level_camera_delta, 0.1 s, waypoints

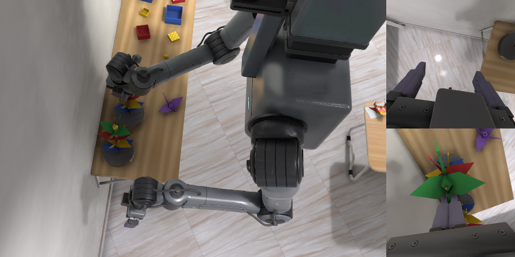R -98 1464 764, 1 100 3, 94 0 -34, 5. L -50 1455 367, -20 98 2, 8 0 100, 94. Base. Camera 2484, 9 91 41, 100 -10 0

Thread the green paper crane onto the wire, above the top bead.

R500501500500500500511 L500500500499500499500 B500501500
